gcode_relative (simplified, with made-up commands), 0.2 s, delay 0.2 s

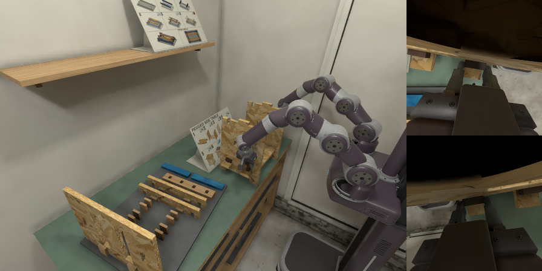R 515 -180 947, -1 48 -88, 100 -1 -1, 39. L 516 181 946, 3 -46 -89, -100 -1 -3, 39. Base. Camera 167 1045 1678, 52 -68 -52, -80 -61 0

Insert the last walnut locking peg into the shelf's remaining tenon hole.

T1 G91 G1 X-0.6 Y0.0 Z-0.6 A0.0 B0.0 C0.0 S29.0
T2 G91 G1 X0.0 Y0.0 Z0.0 A0.0 B0.0 C0.0 S29.0
